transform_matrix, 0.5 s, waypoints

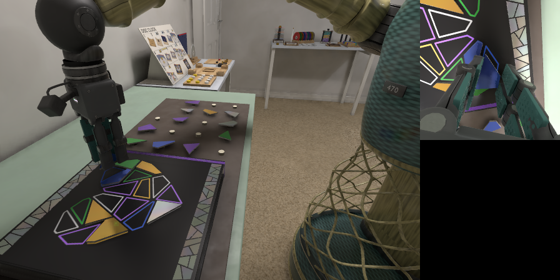R 885 79 867, -1 0 -100, 64 -76 0, 30. Camera 743 478 1110, -13 -86 -50, -99 15 0
matrix: 0.764 0.645 -0.008 0.885 0.645 -0.764 -0.002 0.079 -0.007 -0.004 -1.000 0.867; gripper: 0.030

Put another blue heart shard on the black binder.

matrix: 0.746 0.666 -0.001 0.889 0.666 -0.746 0.005 0.086 0.003 -0.004 -1.000 0.859; gripper: 0.027
